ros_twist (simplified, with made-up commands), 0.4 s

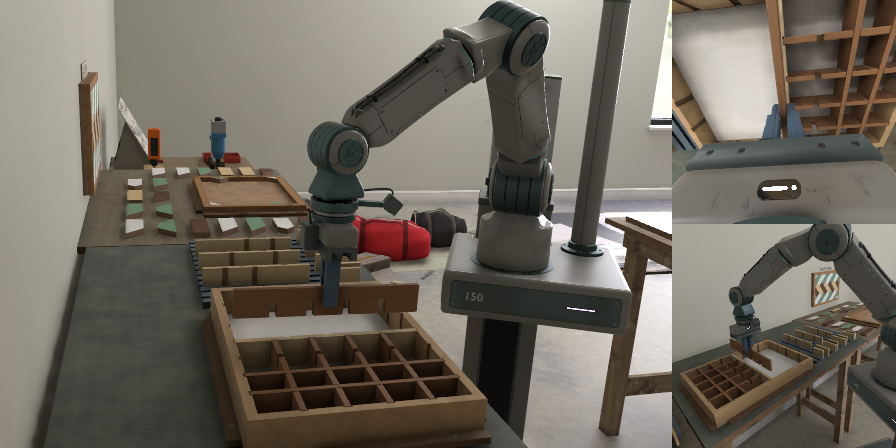R 532 -276 110, 0 -1 -100, 89 46 0, 9. Base. Camera 1538 -55 502, -94 -20 -26, -22 97 5

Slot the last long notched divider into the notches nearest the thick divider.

twist: {linear: {x: 0.106, y: 0.059, z: -0.045}, angular: {x: -0.02, y: 0.00, z: 0.00}}
gripper: {position: 0.000}
cmd_vel: {linear: {x: 0.000, y: 0.000}, angular: {z: 0.000}}
